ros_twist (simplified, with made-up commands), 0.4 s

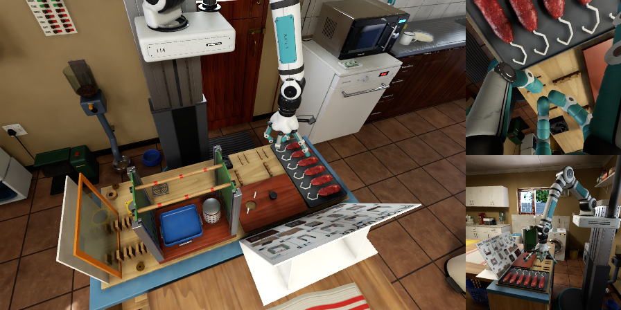R 436 318 112, 6 0 -100, 21 -98 1, 14, tips 0 -15 133, 112 -37 129, 9 12 133, -9 12 132, -110 -36 132. Base. Camera 940 -98 757, -60 25 -76, 35 94 4

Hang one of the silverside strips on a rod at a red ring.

twist: {linear: {x: -0.047, y: 0.072, z: -0.063}, angular: {x: 0.02, y: 0.00, z: -0.33}}
gripper: {position: 0.014}
thumb: {thumb_x: 0.000, thumb_y: 0.000, thumb_z: 0.000}
index: {index_x: 0.000, index_y: 0.000, index_z: 0.000}
middle: {middle_x: 0.000, middle_y: 0.000, middle_z: 0.000}
ring: {ring_x: 0.000, ring_y: 0.000, ring_z: 0.000}
little: {little_x: 0.000, little_y: 0.000, little_z: 0.000}
cmd_vel: {linear: {x: 0.000, y: 0.000}, angular: {z: 0.000}}
